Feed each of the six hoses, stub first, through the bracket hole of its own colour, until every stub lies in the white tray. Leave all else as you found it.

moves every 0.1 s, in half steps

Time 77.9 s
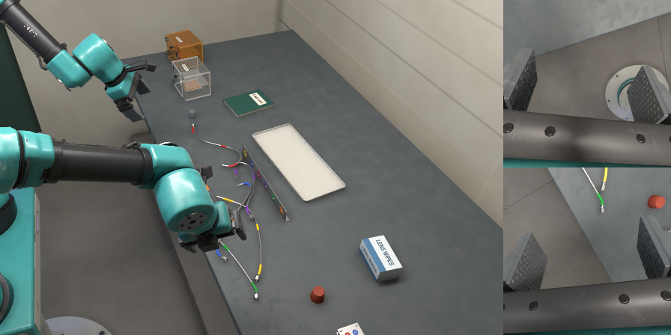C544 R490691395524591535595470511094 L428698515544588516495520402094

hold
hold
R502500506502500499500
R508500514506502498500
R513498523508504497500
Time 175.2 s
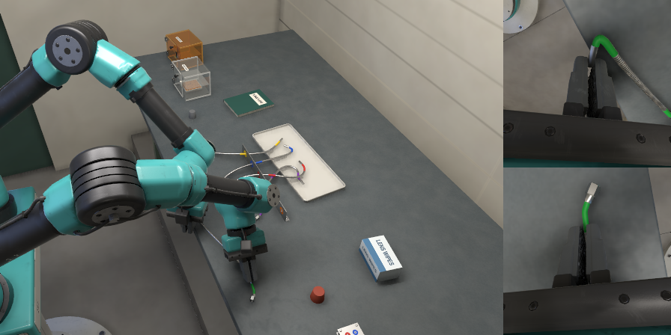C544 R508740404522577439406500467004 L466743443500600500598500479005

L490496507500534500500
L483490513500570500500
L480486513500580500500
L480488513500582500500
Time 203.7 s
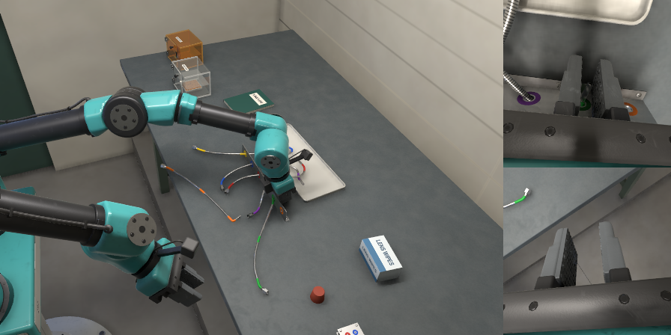C544 R481695366570571491498489401026 L530741471523597510541500409010

hold
hold
hold
hold
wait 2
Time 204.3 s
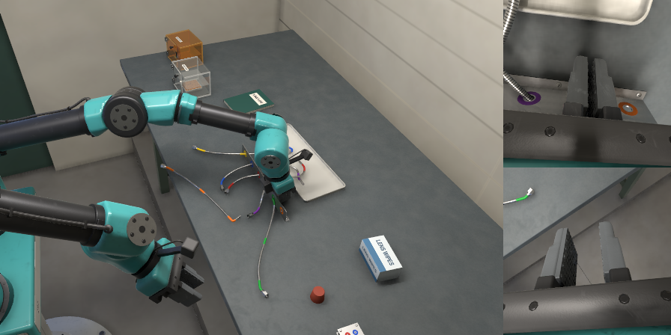C544 R481695366570571491498489401026 L530741471523597510541500409005

L505500496500518500500
L510500493500534500500
L510500493500540500500
L510500493502540499500
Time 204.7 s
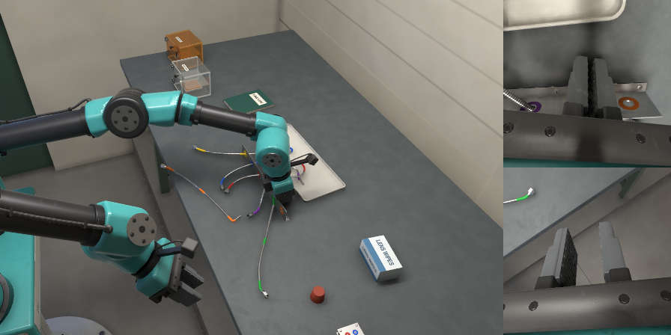C544 R481695366570571491498489401026 L532741469525597505518500402005

L511498494503540498500
L511498494506542498500
L509500496509542498500
L511500494512540499500
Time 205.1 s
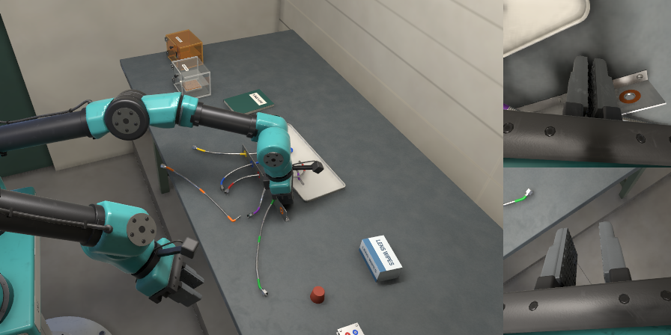C544 R481695366570571491498489401026 L533741467526597502487505401005

L511498494512540496500
L511498494511538494500
L510498493509536496500
L508500491506532498500
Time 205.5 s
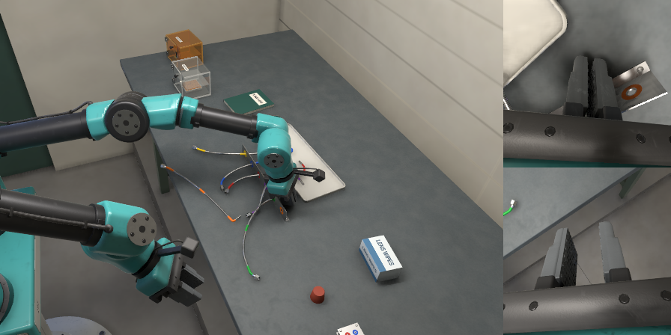C544 R481695366570571491498489401026 L535740466528596501460513409005

L507500492503520498500
L508500497
L508500497
L507500500499496498500
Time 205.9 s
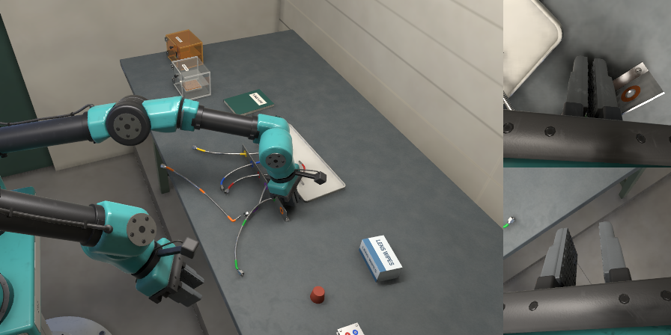C544 R481695366570571491498489401026 L536740466529596501455514412005

L504500499
hold
hold
hold
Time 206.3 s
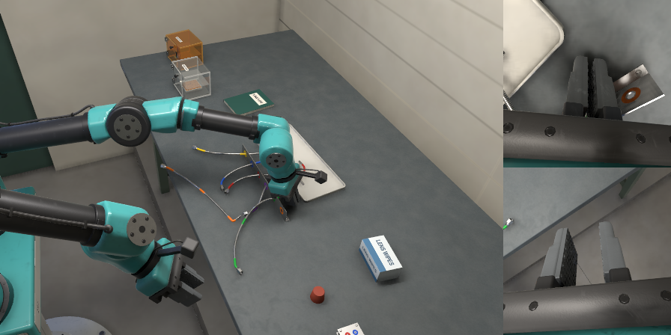C544 R481695366570571491498489401026 L536740466529596501456514411005

L502490499500496500500
L506480501500490497500
L513474507500482490500
L522474516501474484500
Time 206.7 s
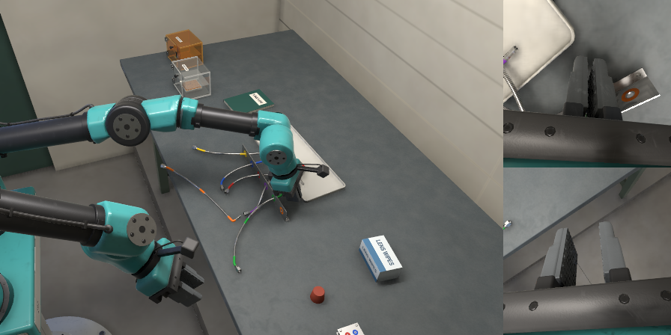C544 R481695366570571491498489401026 L538736467533594504466516407005

L528480537500468480500
L533490556500466477500
L535490569499464476500
L534490567498466474500
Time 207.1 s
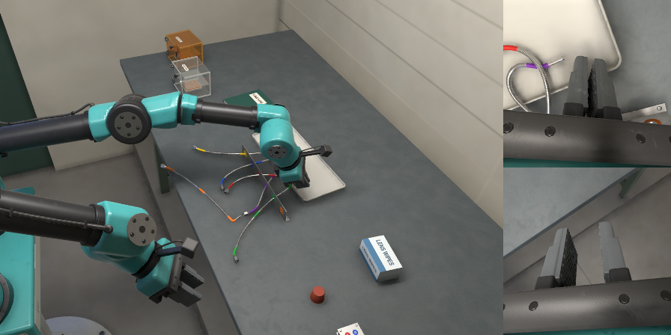C544 R481695366570571491498489401026 L545733479547587513493519402005

L532492569497466472500
L534492567494466472500
L533492566493466470500
L533492566492466466500
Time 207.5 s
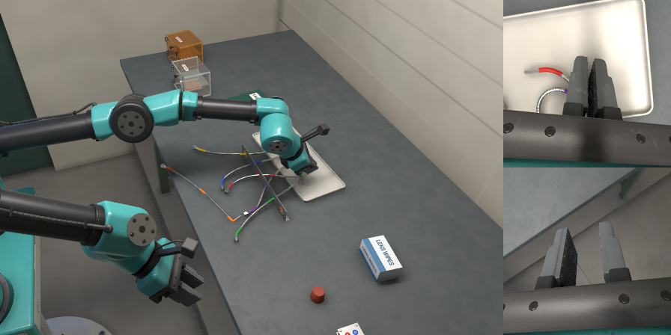C544 R481695366570571491498489401026 L552731494560577523522512403005

L532496561490466464500
L528504554490470470500
L520522535493482480500
L508534514497492490500
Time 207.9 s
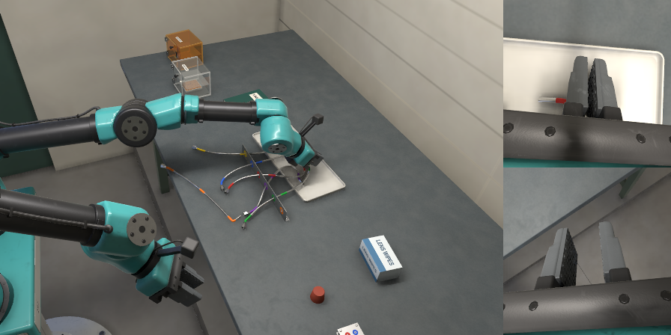C544 R481695366570571491498489401026 L557734503569566530540500408005

L501526504
hold
hold
L500500500
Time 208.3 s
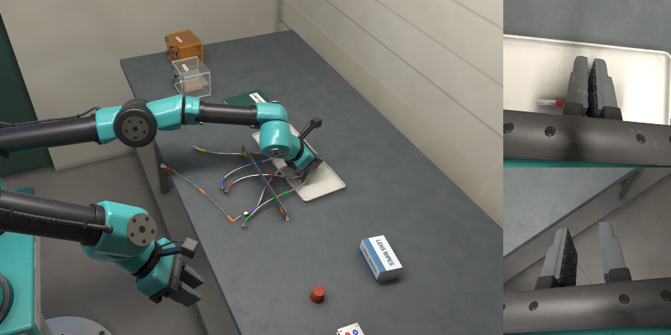C544 R481695366570571491498489401026 L557736503569566530540500408005

hold
L500500500500500500521
hold
hold
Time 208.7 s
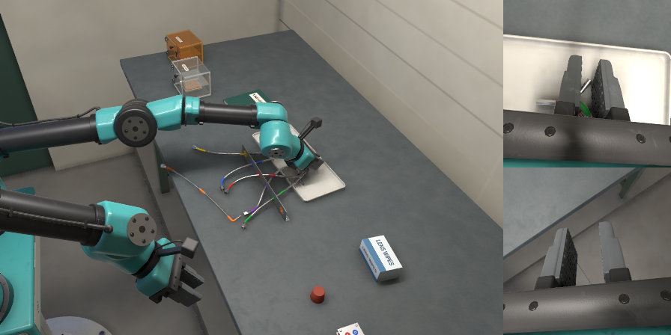C544 R481695366570571491498489401026 L557736503569566530540500408019

hold
hold
hold
hold
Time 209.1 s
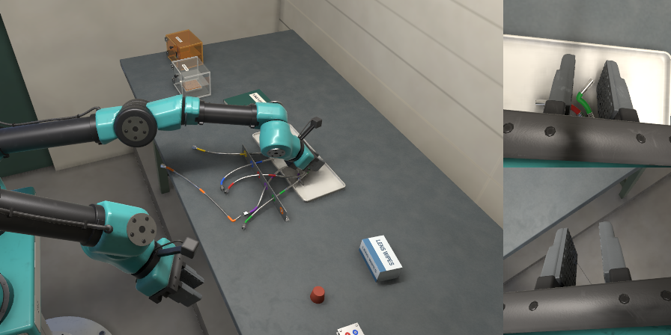C544 R481695366570571491498489401026 L557736503569566530540500408026

hold
L491458494501500502518
L479420489501502502500
L459418473502510506500
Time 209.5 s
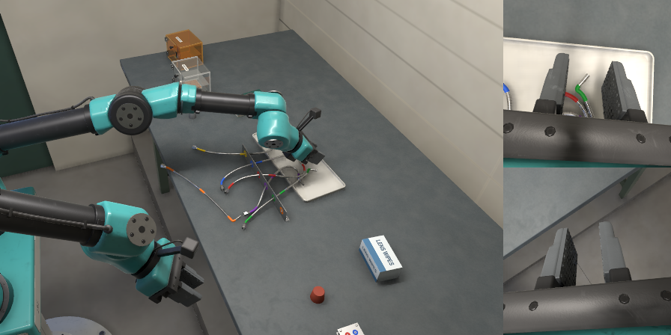C544 R481695366570571491498489401026 L554725502569566530539501408041

L442452457503518513500
L427472445503526518500
L421494440506530521500
L417502438505534519500
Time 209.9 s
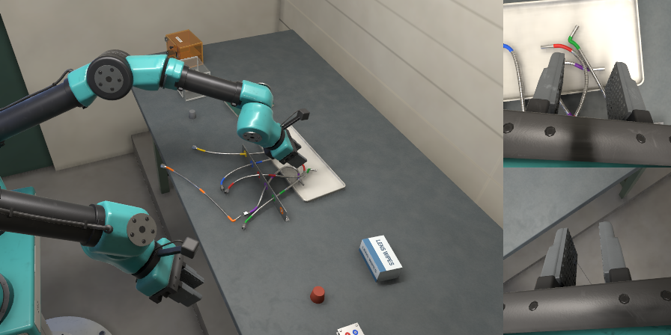C544 R481696366570571491498490401026 L538720489565574519519508402044

L416502436503536520500
L417502438502534519500
L416502433502536516500
L416504436501536514500
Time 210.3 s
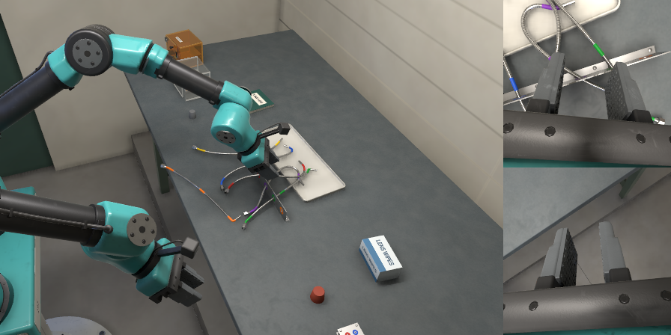C544 R481696366570571491498490401026 L520721476559581505492511401044

L416502436501536514500
L416502436501538512500
L413504433500538510500
L417514438499536508500
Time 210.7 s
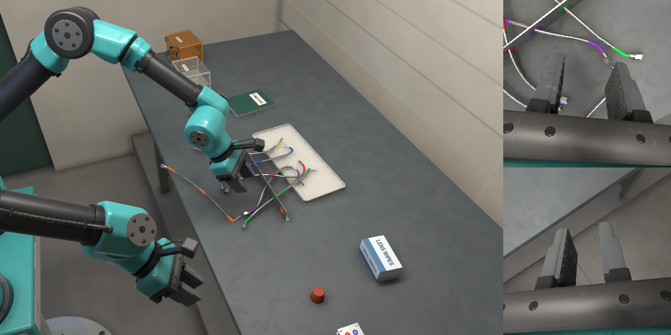C544 R481695366570571491498490401026 L501721462552585490465511407044

L427526445498534507500
L452552464498524504500
L477572483
L494554495
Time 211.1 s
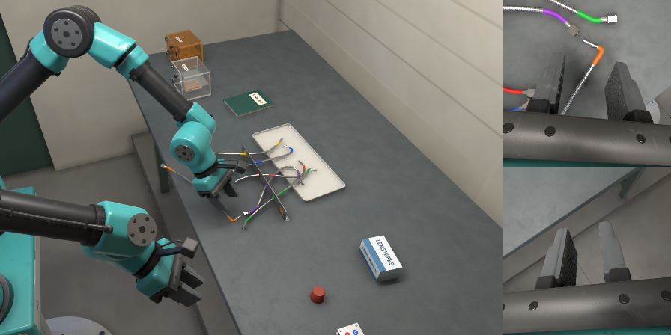C544 R481695366570571491498489401026 L492732455548586483452509413044

L499520498498502501500
hold
hold
L500520497500502500474
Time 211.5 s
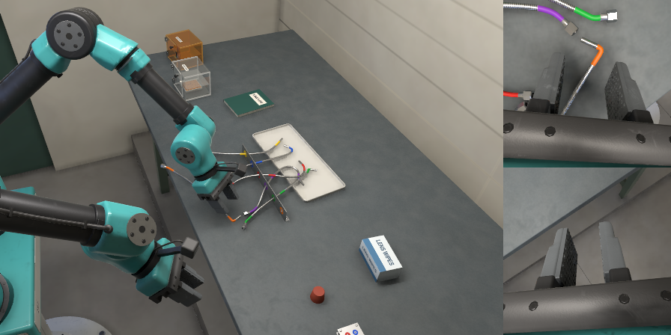C544 R481695366570571491498489401026 L492734455547586482452508413044

L499538496500504500500
L499540496
L499530498500502500500
L500516500
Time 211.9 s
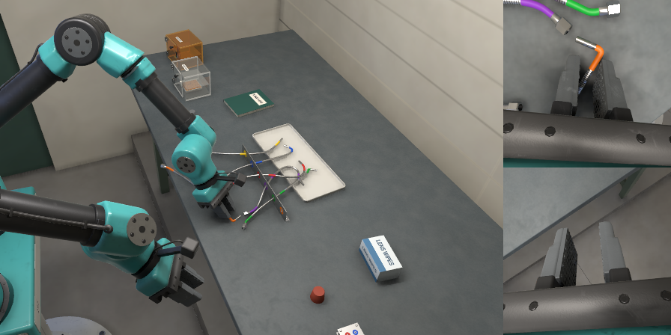C544 R481695366570571491498489401026 L492741454547586481450508414018

L500504500
hold
hold
L500506500500500500482
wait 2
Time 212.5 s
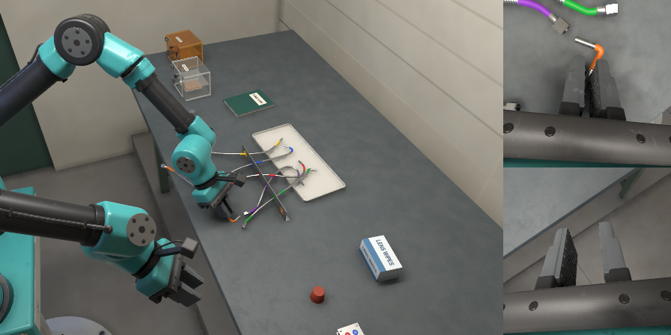C544 R481695366570571491498489401026 L491741454547586481450508414006

L502504503
hold
hold
hold
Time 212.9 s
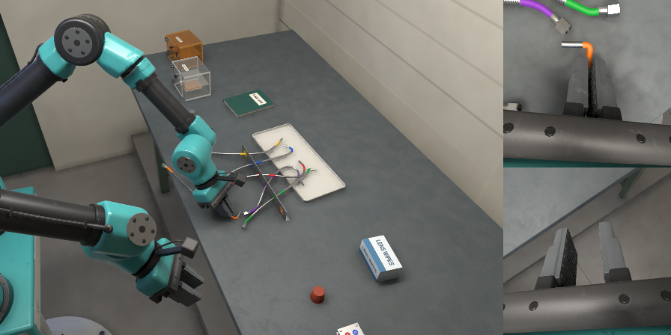C544 R481695366570571491498489401026 L492741454547586481450508414004

hold
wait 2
L502462503502496499500
L504420505504494499500
L504396505504492499500
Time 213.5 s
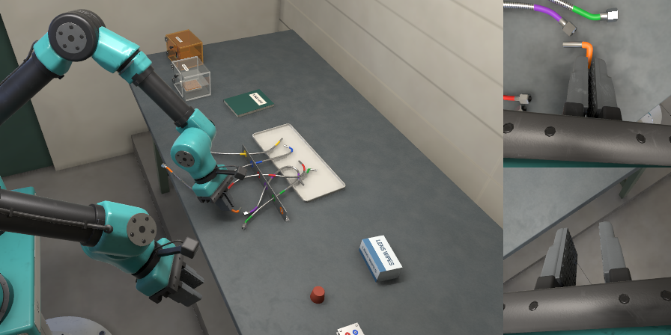C544 R481695366570571491498489401026 L492733455548586483452510413004

L504400505502492499500
L504400505502492499500
L504402502503492500500
L504402502503490500500
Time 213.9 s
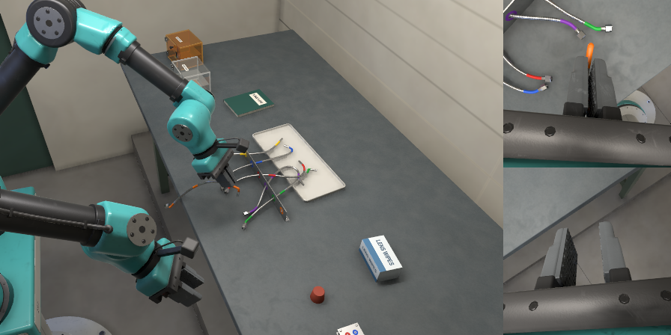C544 R481695366570571491498489401026 L493711456549586488457511410004

L507402502502486499500
L517412499498470504500
L525420493495454506500
L528438491495446506500
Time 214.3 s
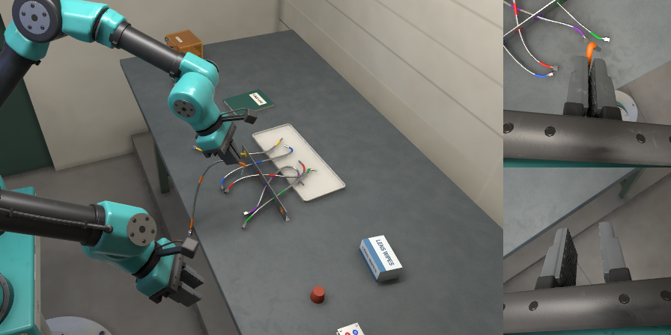C544 R481695366570571491498489401026 L496692456548588497478509403004

L528452491494444505500
L530464490492442503500
L527470487493442500500
L525476486494442499500
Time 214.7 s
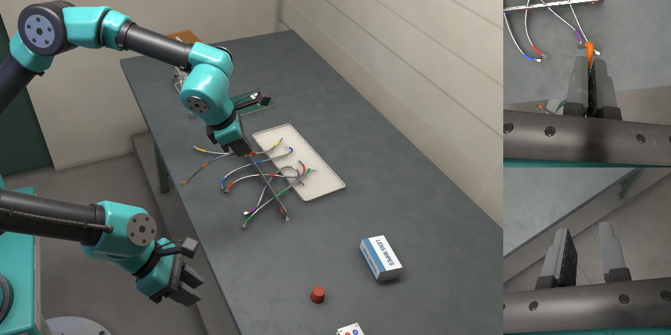C544 R481695366570571491498489401026 L502683453544589512520504402004

L523480487493442498500
L523486487492442493500
L522490486493442490500
L521494484493442490500
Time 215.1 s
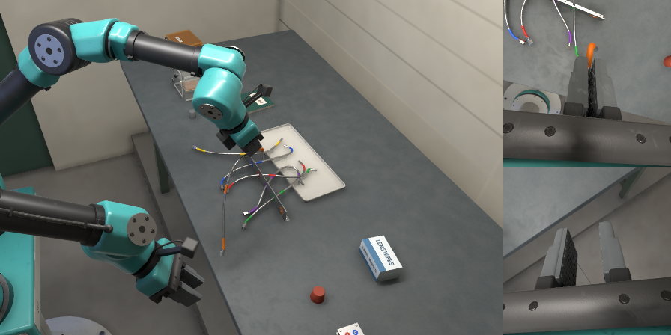C544 R481695366570571491498489401026 L507679451539588526560497420004

L518498484493444488500
L515502483492444486500
L517504482493444485500
L515508481492446483500
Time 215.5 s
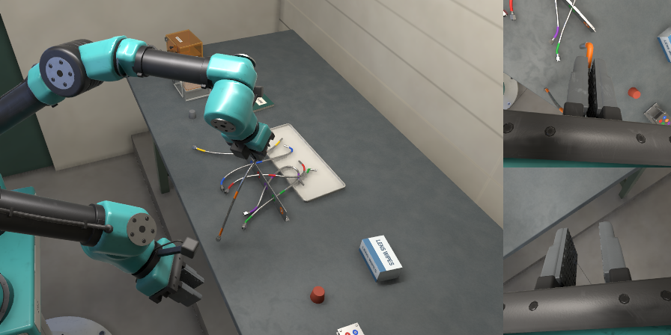C544 R481695366570571491498489401026 L511679447534586537587485453004

L514510479493446480500
L514512479494444479500
L513514475494444479500
L513512475495446476500
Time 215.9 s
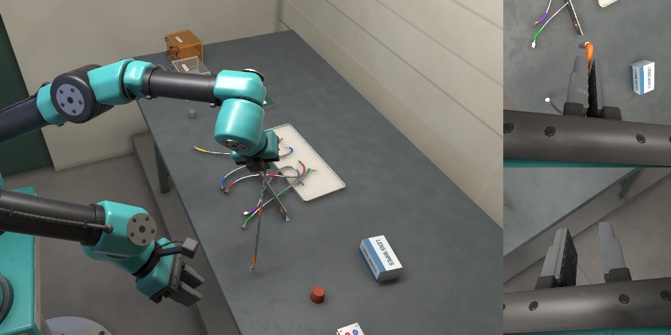C544 R481695366570571491498489401026 L514682442530584546595470492004

L514512479495452476500
L507508487497470487500
L504504495
hold
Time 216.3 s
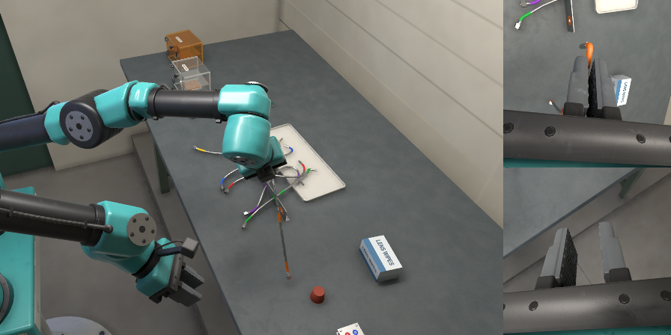C544 R481695366570571491498489401026 L516683439528582551590460515004

hold
hold
hold
hold
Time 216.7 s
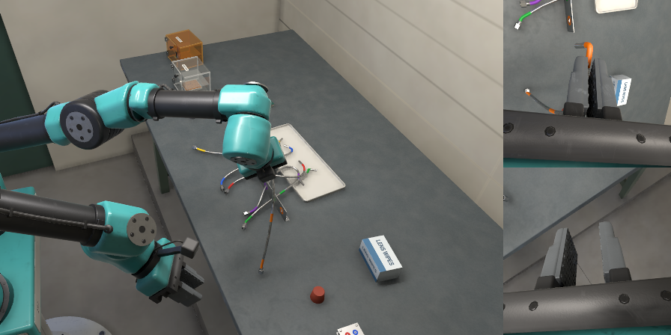C544 R481695366570571491498489401026 L516683439528582551590460515004

L500500500499500498500
hold
hold
hold
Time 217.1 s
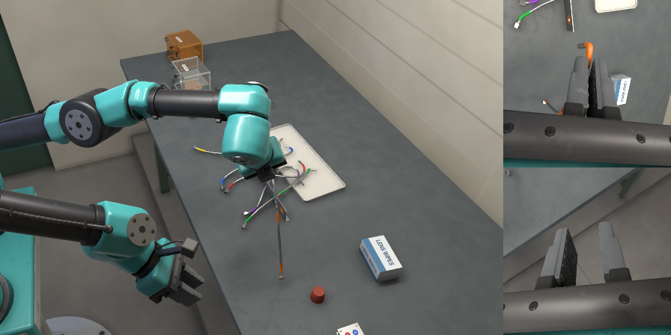C544 R481695366570571491498489401026 L516683439528582550590460515004

hold
hold
hold
hold
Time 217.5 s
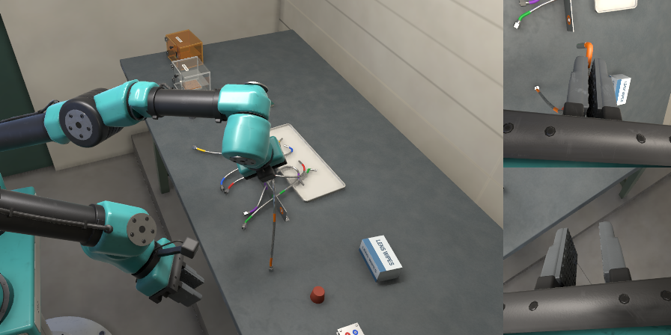C544 R481695366570571491498489401026 L516683439528582550590459515004

hold
hold
hold
hold
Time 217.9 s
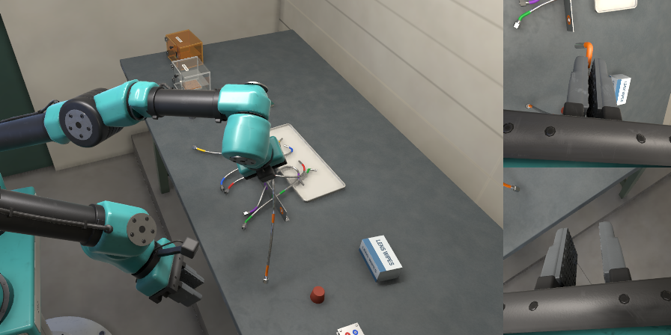C544 R481695366570571491498489401026 L516683439528582550590459515004

hold
hold
hold
hold
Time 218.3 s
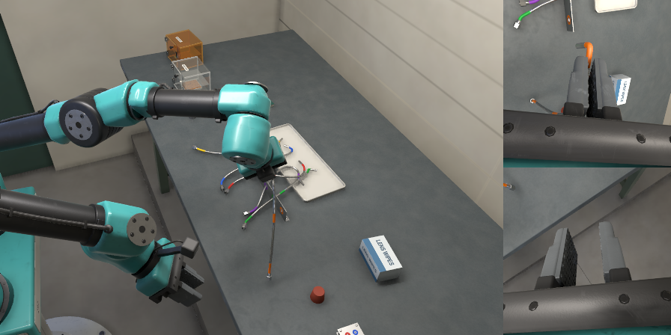C544 R481695366570571491498489401026 L516683439528582550590459515004

hold
hold
hold
hold
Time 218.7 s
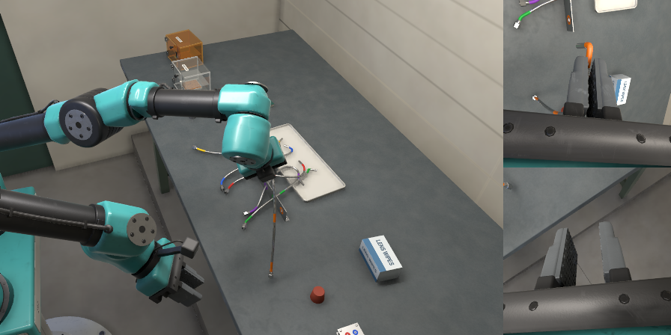C544 R481695366570571491498489401026 L516683439528582550590459515004

hold
hold
hold
hold
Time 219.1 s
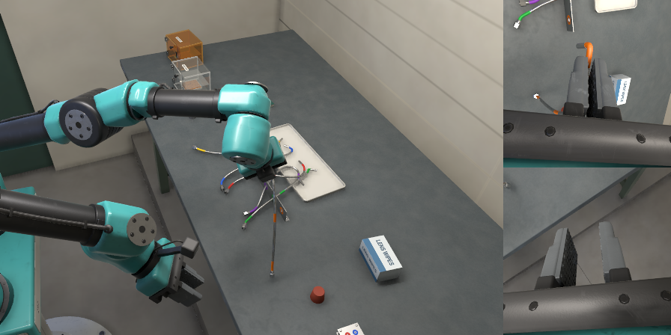C544 R481695366570571491498489401026 L516683439528582550590459515004

hold
hold
hold
hold
hold
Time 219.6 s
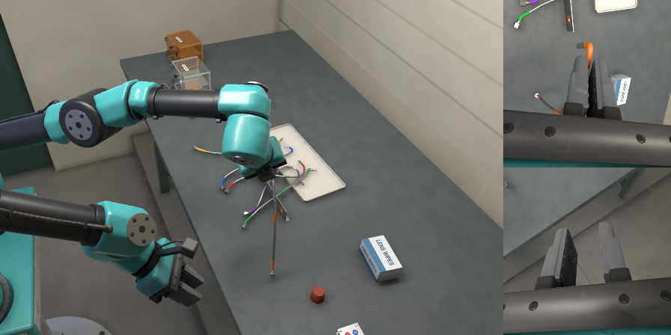C544 R481695366570571491498489401026 L516683439528582550590459515004

L508526494502500499500
L515552486500500497500
L518566484500500497500
L519566488500500497500
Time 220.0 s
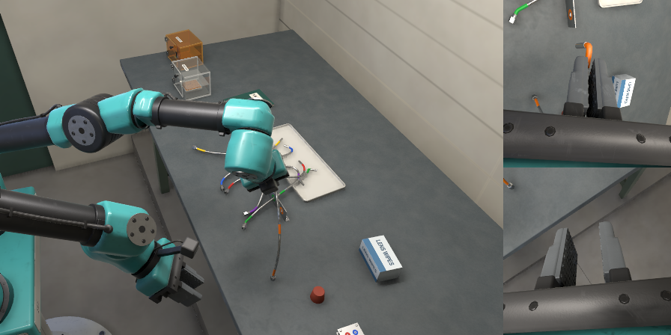C544 R481695366570571491498489401026 L519692437529581551590458515004

L518574494502502499500
L516580501501502502500
L513582510502502503500
L512584516502502506500
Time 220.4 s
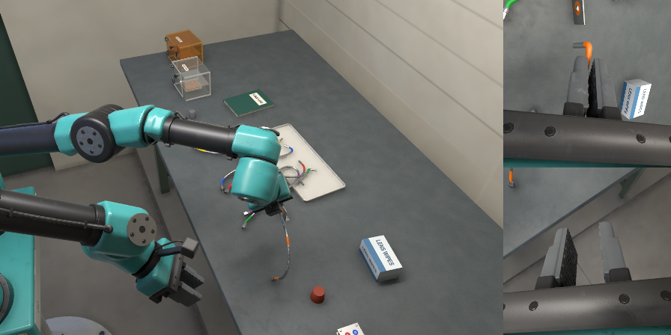C544 R481695366570571491498489401026 L522709437529580552590459513004

L511586517502502506500
L511584517500502507500
L507574515500502507500
L503564510500500507500
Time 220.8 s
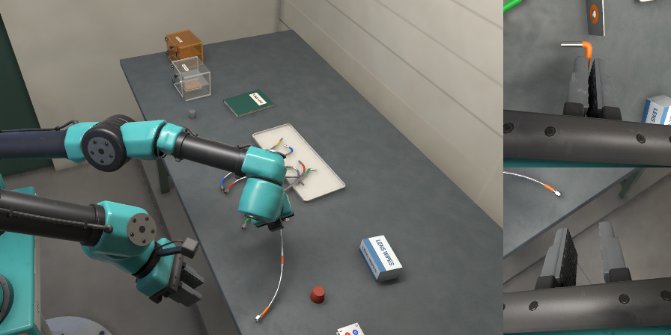C544 R481695366570571491498489401026 L524727441526582552592464512004

L495546506499498506500
L487538503498498507500
L480522497496496508500
L479516496494496509500
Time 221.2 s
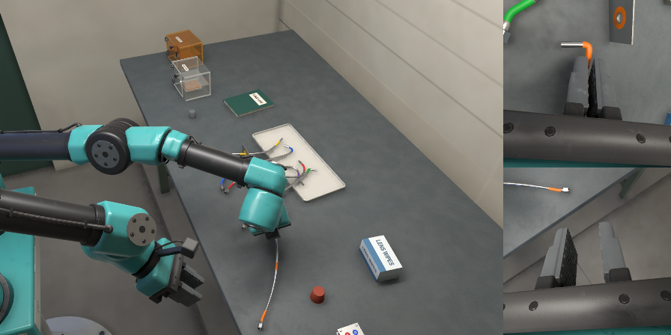C544 R481695366570571491498489401026 L522735441520583551594469514004

L480512497493496508500
L482514496493496508500
L482516496490496507500
L485516497490496507500
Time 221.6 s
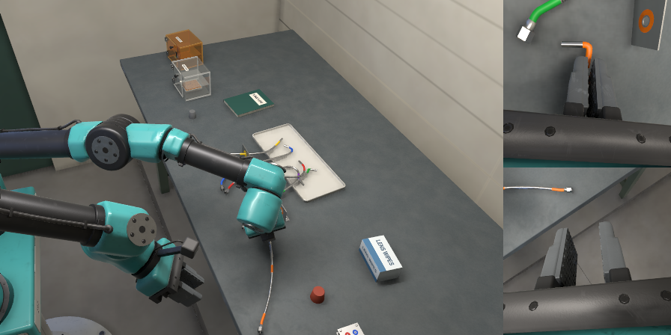C544 R481695366570571491498489401026 L518738440514587547595475518004

L488512501494496505500
L492506503497498502500
L496500508
L499498511503498498500
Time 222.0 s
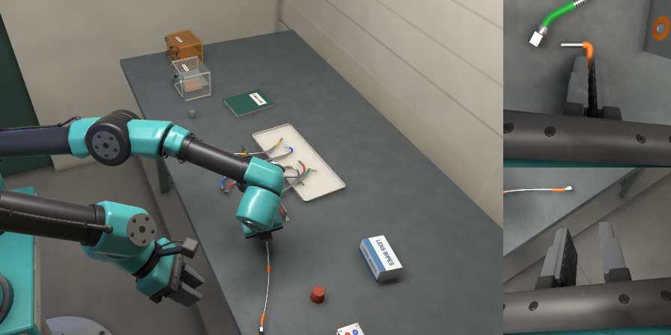C544 R481695366570571491498489401026 L516740441511589544595478521004

L504492515512496493500
L505486516521494489500
L506486518527494487500
L506486518526494488500
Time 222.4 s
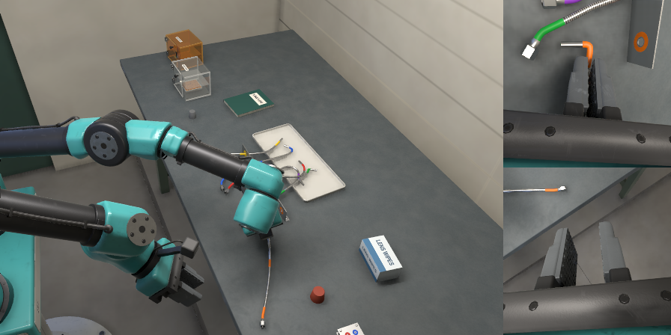C544 R481695366570571491498489401026 L517738445516581556592468520004

L504490509517496492500
hold
hold
hold
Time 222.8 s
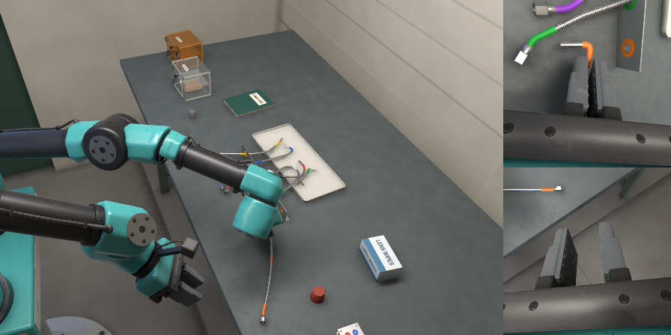C544 R481695366570571491498489401026 L517736446518576563591463519004

hold
L500494500499500498500
L501468502496500498500
L503438500492502496500
